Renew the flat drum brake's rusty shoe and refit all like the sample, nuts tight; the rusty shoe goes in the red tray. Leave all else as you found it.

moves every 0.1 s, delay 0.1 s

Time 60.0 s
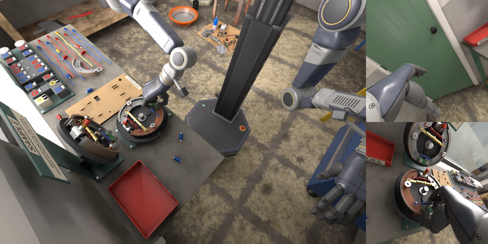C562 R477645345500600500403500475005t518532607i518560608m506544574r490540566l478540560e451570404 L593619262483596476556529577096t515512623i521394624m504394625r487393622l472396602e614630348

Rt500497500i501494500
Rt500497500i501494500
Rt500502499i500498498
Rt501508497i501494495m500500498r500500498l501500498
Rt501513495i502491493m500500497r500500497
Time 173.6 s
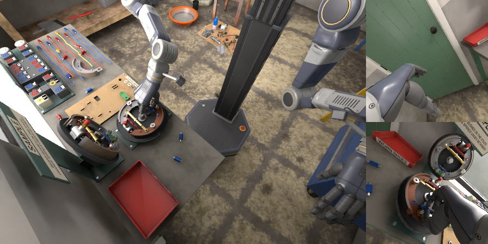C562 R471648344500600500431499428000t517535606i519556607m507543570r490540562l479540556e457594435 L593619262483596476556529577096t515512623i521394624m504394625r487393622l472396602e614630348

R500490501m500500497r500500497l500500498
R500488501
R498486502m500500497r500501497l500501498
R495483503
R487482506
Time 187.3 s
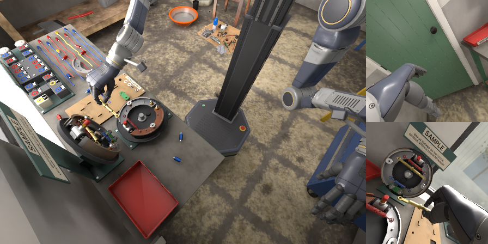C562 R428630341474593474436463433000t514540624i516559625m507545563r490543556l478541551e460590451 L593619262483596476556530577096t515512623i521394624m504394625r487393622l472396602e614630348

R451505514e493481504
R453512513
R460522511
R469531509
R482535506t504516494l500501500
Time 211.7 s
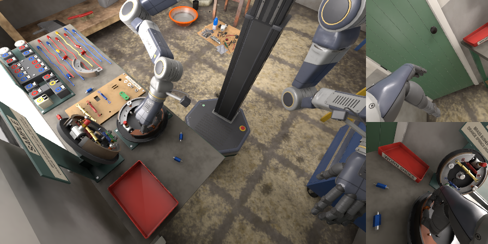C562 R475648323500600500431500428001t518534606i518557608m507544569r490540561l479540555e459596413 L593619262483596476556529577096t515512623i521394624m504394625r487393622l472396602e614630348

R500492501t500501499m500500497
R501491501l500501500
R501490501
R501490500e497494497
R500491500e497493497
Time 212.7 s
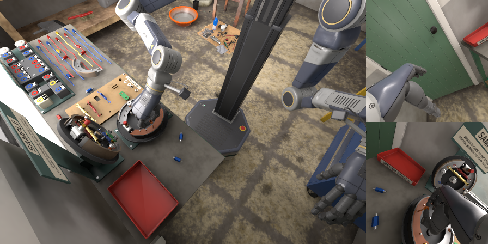C562 R473638323500600500431500428001t518534606i518557608m507544566r490541559l479541554e456592413 L593619261483596476556529577096t515512623i521394624m504394625r487393622l472396602e614630348

R473495520e494494527
R466498525e495493534
R462499528e498494538
R459499529e500494539
R458500530e502493538
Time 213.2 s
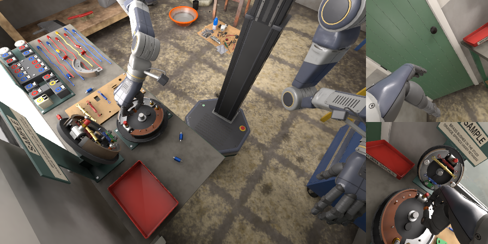C562 R456636335500600500431500428001t518534606i518557608m507544566r490541559l479541554e454589429 L593619262483596476556530577096t515512623i521394624m504394625r487393622l472396602e614630348

R458501530e504493535
R459503529e505493531
R460510528e507497527
R464519526t500502499m500500501e508501521
R472528521t500503499i501496498m499500500r499501499e508506514
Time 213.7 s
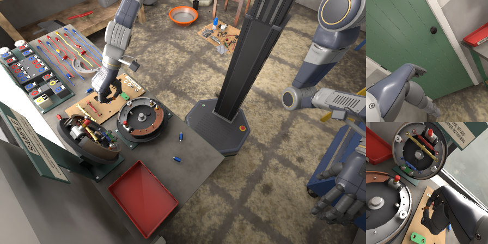C562 R433640350500600500431500428001t518534606i518557608m507544566r490541559l479541554e456586447 L593619262483596476556530577096t515512623i521394624m504394625r487393622l472396602e614630348

R481532514i501495497m500500499l500500499
R489531508t500504498m500501498r500501498l500500498
R495527504t500503498m500501498r500501498
R499520502t500501500i501498499
R501513501m500500501r500500501l501500500
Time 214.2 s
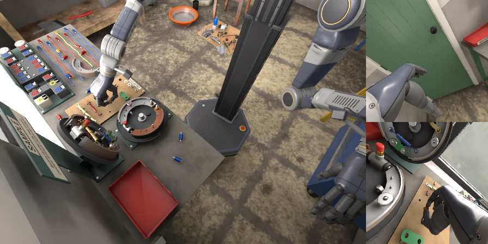C562 R425656356500600500431500428002t518534606i519557608m506545564r490542557l478541552e460591451 L593619262483596476556529577096t515512623i521394624m504394625r487393622l472396602e614630348

R501508501l501500501
R501505500t500502499m500499502
hold
hold
R501499501
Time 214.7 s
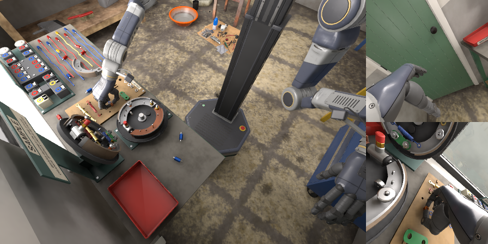C562 R425660356500600500431500428002t518534606i519557608m506544566r490542558l479541553e461594451 L593619262483596476556529577096t515512623i521394624m504394625r487393622l472396602e614630348

hold
Rt500501499i500498499l500500501
Rt500501500i500499500l500500501
Rt500499500i500501500l500500499
Rt500497501i500503500l500500499
Rt500496501i500504499
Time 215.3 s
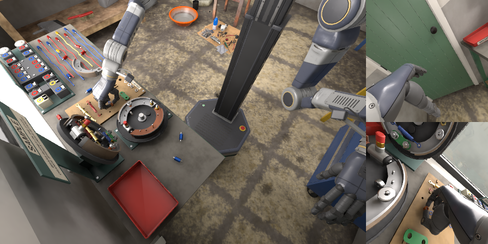C562 R425660356500600500431500428003t518533607i519558608m506544566r490542559l478541553e462594451 L593619262483596476556529577096t515512623i521394624m504394625r487393622l472396602e614630348

Rt500497500
Rt500500499i499503500m500500503r500500502l500500502
Rm500500505r500500503l500500503
Rm500500506r500501504l500499503
Rm500500505r500498505l500500503
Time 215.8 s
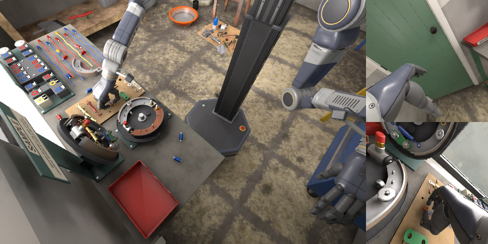C562 R425660356500600500431500428007t518531606i518562608m506544570r490542561l478541555e462594451 L593619262483596476556529577096t515512623i521394624m504394625r487393622l472396602e614630348

R501496500
R501490500r500498503l500500502e496493501
R500483501m500500501e495489502
R501478501e495489502
R501477501l501500501e495489502
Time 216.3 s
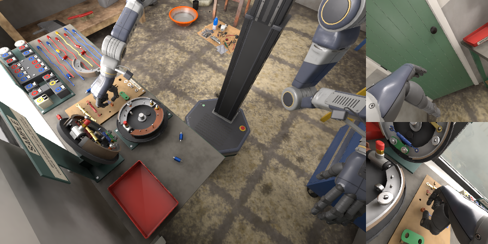C562 R425655356500600500431500428007t518531606i518563608m506544574r490540566l478540558e460592451 L593619262483596476556530577096t515512623i521394624m504394625r487393622l472396602e614630348

R501482500
R500488500l500499501
R501494500l500499501
hold
hold
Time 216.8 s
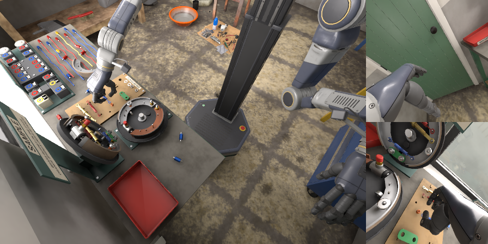C562 R425648356500600500431500428007t518531606i518563608m506544574r490540566l478539559e459588452 L593619262483596476556529577096t515512623i521394624m504394625r487393622l472396602e614630348

hold
Rt500498503i499503504
Rt500489513i497514514
Rt501473518i497530517
Rt500464514i498534511
Rt498469505i500527502
Rt497483499i501514498
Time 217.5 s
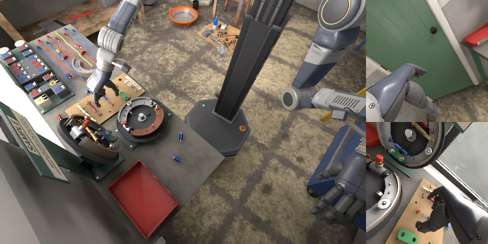C562 R425648356500600500431500428055t518500625i515597626m506544574r490540566l478539559e459588452 L593619262483596476556529577096t515512623i521394624m504394625r487393622l472396602e614630348

Rt497492498
hold
hold
R501494501t500502501i499498501
R502488501t500510502i499489501
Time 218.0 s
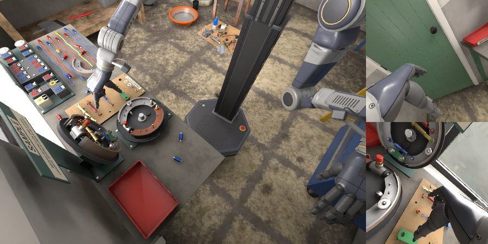C562 R425648356500600500431500428071t515488623i515603625m506544574r490540566l478539559e459588452 L593619262483596476556529577096t515512623i521394624m504394625r487393622l472396602e614630348

R503485500t500511502i499488501
R504486499t500513501i500488500
R505487498i500490500
R506487497i500490500
R507488497t500504499i500490500
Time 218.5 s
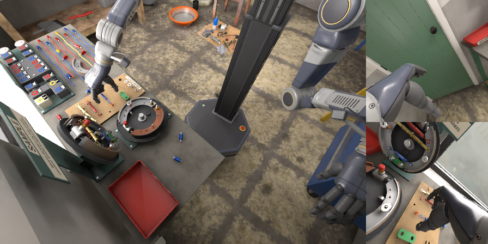C562 R427641355500600500431500428046t515503626i515586626m506544574r490540566l478539559e458585452 L593619262483596476556529577096t515512623i521394624m504394625r487393622l472396602e614630348

R509490497t500508499i500490499
R511492496500499500500t500509500i500488500e496494496
R511493495501497499500t500509500i500487500
R511494494502496499500t500510500i500488500
R512495494502497499500t500510500i500493500
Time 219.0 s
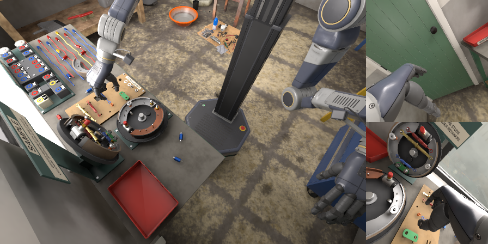C562 R432636353501600501433501426028t515513625i515568626m506544574r490540566l478539559e456583451 L593619262483596476556529577096t515512623i521394624m504394625r487393622l472396602e614630348

R512496495501497499500t500511500i500496500
R512497495501497499500t500512500i500498500
R513498494501497499500t500502499i500497499
R513498494501497499500t501505498i501493498m500500499r500500499l501500499
R513499494501497499500t500501500i500499500m499500500r500500501l501500500
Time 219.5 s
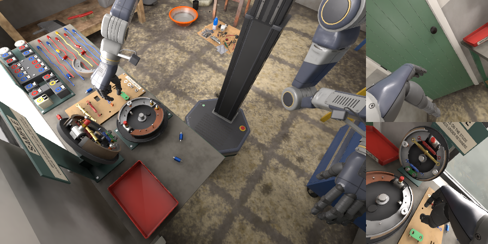C562 R438635349502600504437504423011t515527624i515561625m506544574r490540566l478539559e454582448 L593619262483596476556529577096t515512623i521394624m504394625r487393622l472396602e614630348

R513499495501498499500t500506499i500497499m500500499r500500499
R513500495501498499500t501509498i501495498m500500497r500500497l500500498
R512500494501498499500t500502500i500503500m500500501r500500501l500500501e496496492
R513500494501497499500i500502501m500500501r500500501l500500501
R512499494501497499500t500502500i500499500m500500499r500501500l501500500
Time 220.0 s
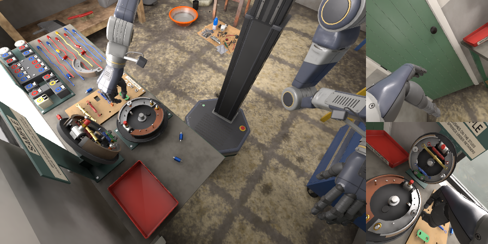C562 R445635346504600506440507420003t516533623i516558624m506544573r490540565l479539559e453581444 L593619262483596476556529577096t515512623i521394624m504394625r487393622l472396602e614630348

R512500495501497499500t501508498i501491498m500500497r500500497l500500497
R511501495501497499500t500499501i499504501m500500501r500500501l500500501
R511503495501497499500m500500502r500500502l500500502
R511505495r500500502l500500502
R509508497m500500501
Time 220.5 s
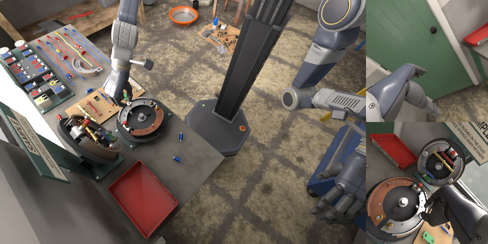C562 R451636343505600508445510417005t515532624i516561625m506544574r490540566l479539560e452581440 L593619262483596476556529577096t515512623i521394624m504394625r487393622l472396602e614630348

R506510498i500501500
R503510500
R501509501
R501505501
hold
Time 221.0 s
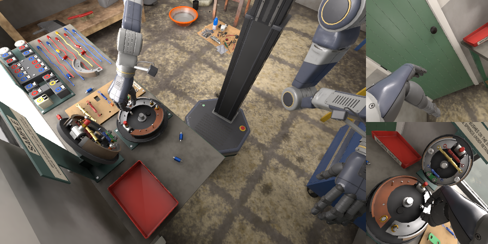C562 R453641342506600508445510417007t515531625i516562625m506544574r490540566l479539560e453584439 L593619262483596476556529577096t515512623i521394624m504394625r487393622l472396602e614630348

hold
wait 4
R500502501
R501504501
R501504502
R501504502
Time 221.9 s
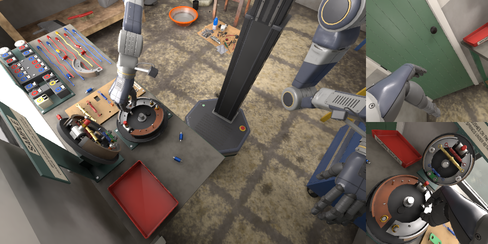C562 R453642342506600508445510417007t515531625i516562625m506544574r490540566l479539560e453585439 L593619262483596476556529577096t515512623i521394624m504394625r487393622l472396602e614630348

R501503501
R501502501
R501502501e499498498
R501502501
hold
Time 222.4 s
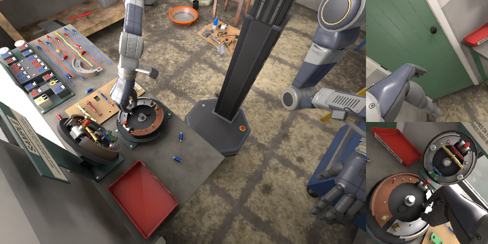C562 R453644343505600508445510417007t515531625i516562625m506544574r490540566l479539560e454586439 L593619262483596476556529577096t515512623i521394624m504394625r487393622l472396602e614630348

hold
hold
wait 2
R501500500
R501500499
R502500498
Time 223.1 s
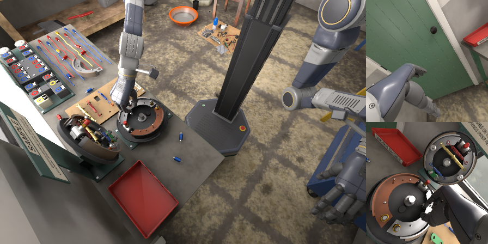C562 R453644343505600508445510417007t515531625i516562625m506544574r490540566l479539560e454586439 L593619262483596476556529577096t515512623i521394624m504394625r487393622l472396602e614630348

R502500498i499502501
R502500498
R503500498
R503501498
R503501498
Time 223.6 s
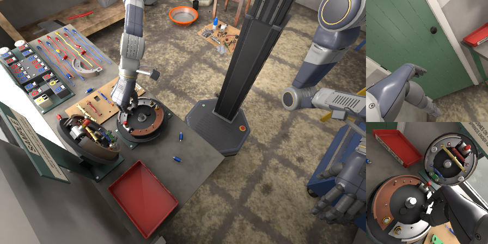C562 R454644341505600508445510417007t515531625i515561626m506544574r490540566l479539560e453586437 L593619262483596476556530577096t515512623i521394624m504394625r487393622l472396602e614630348

R502502498i499503500
R502502498
R502501499
R502501499
R502501499
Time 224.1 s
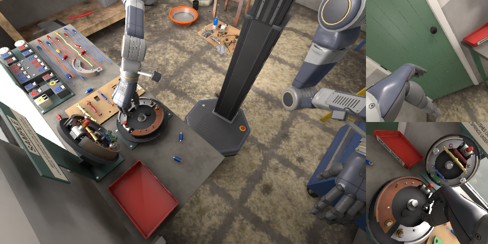C562 R455644340505600508445510417007t515531625i515563625m506544575r490540566l479539560e453586436 L593619262483596476556529577096t515512623i521394624m504394625r487393622l472396602e614630348

R502501499
hold
R501501500
R501501500
hold
